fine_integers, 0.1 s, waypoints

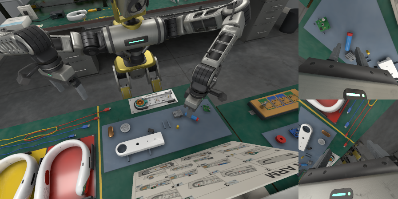R 322 -307 953, 0 0 -100, -63 -78 0, 110. L 461 152 808, 0 0 -100, 59 -81 0, 44. Base. Camera 754 -96 1325, -62 13 -77, 27 96 -6
32243,-30701,95273,-29623,10419,48,11000,46091,15197,80816,29838,9763,-60,4390,0,0,0

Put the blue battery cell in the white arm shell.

32245,-30679,95261,-29625,10417,38,11000,46443,15530,79808,29601,10490,-66,4390,46,4,7
